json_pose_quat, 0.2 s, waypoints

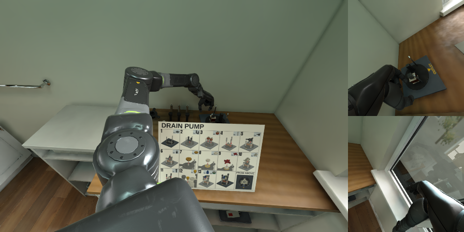R 442 -211 1308, 0 0 -100, 100 0 0, 96, tips 15 -12 123, 21 106 124, 4 106 125, -13 107 122, -28 104 102. L 474 593 969, 0 -1 -100, -98 20 -1, 23, tips 15 -21 124, 15 -74 126, 6 -44 74, -10 -40 66, -21 -39 59. Base. Head 65 41. Camera 27 78 1484, 32 69 -65, 91 -42 0
{"right": {"position": [0.442, -0.211, 1.308], "rotation": [0.000, 0.707, 0.707, -0.001], "gripper": 0.096, "thumb": [0.015, -0.012, 0.123], "index": [0.021, 0.106, 0.124], "middle": [0.004, 0.106, 0.125], "ring": [-0.013, 0.107, 0.122], "little": [-0.028, 0.104, 0.102]}, "left": {"position": [0.474, 0.593, 0.969], "rotation": [0.001, 0.633, -0.774, 0.004], "gripper": 0.023, "thumb": [0.015, -0.021, 0.124], "index": [0.015, -0.074, 0.126], "middle": [0.006, -0.044, 0.074], "ring": [-0.010, -0.040, 0.066], "little": [-0.021, -0.039, 0.059]}, "base": [0.000, 0.000, 0.000], "head": [1.136, 0.712]}

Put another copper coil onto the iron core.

{"right": {"position": [0.442, -0.210, 1.308], "rotation": [0.001, 0.707, 0.707, 0.000]}, "left": {"position": [0.423, 0.610, 0.964], "rotation": [0.001, 0.698, -0.716, 0.005], "middle": [0.007, -0.044, 0.075], "ring": [-0.010, -0.040, 0.065], "little": [-0.021, -0.040, 0.059]}}
